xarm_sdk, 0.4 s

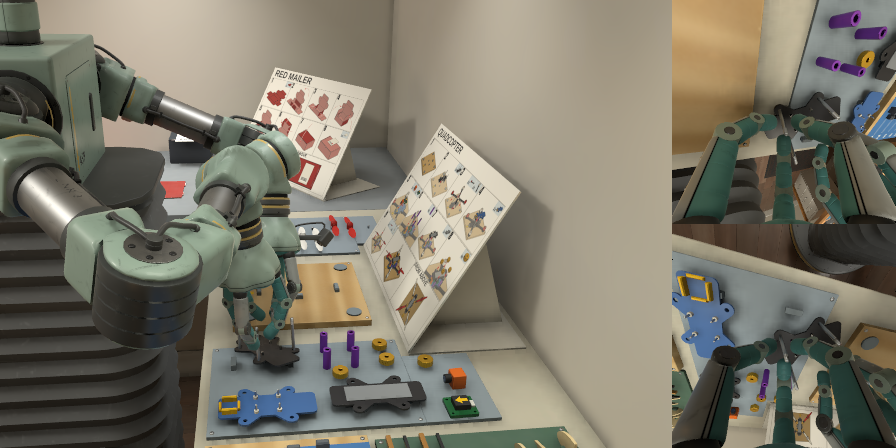R 363 -225 58, 11 3 -99, 28 96 6, 19, tips 0 -18 147, 15 9 147, -15 9 146. L 388 -141 47, -2 -36 -93, 68 -69 25, 20, tips 0 18 147, 15 -9 147, -15 -9 147. Base. Camera 364 -1097 572, 12 92 -37, 99 -12 2
right.set_servo_cartesian([363.2, -225.3, 58.1, 176.5, 5.4, 163.5])
right.set_gripper_position(113)
right.move_thumb(0.0, -17.8, 146.9)
right.move_index(14.9, 8.5, 146.6)
right.move_middle(-15.2, 8.7, 146.4)
left.set_servo_cartesian([387.9, -140.8, 47.2, 165.2, 15.0, 40.7])
left.set_gripper_position(117)
left.move_thumb(0.0, 18.0, 146.8)
left.move_index(15.2, -9.1, 146.6)
left.move_middle(-15.2, -9.1, 146.6)
base.move(0.0, 0.0, 0.0)

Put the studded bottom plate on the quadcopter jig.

right.set_servo_cartesian([363.1, -225.3, 58.2, 176.5, 5.5, 163.5])
right.set_gripper_position(47)
right.move_thumb(0.0, -11.8, 146.9)
right.move_index(9.5, 5.3, 146.7)
right.move_middle(-11.2, 6.7, 146.4)
left.set_servo_cartesian([387.9, -140.7, 47.2, 165.2, 15.0, 40.7])
left.set_gripper_position(54)
left.move_thumb(0.0, 12.0, 146.8)
left.move_index(11.2, -6.1, 146.6)
left.move_middle(-11.2, -6.1, 146.6)
base.move(0.1, 0.0, 0.0)
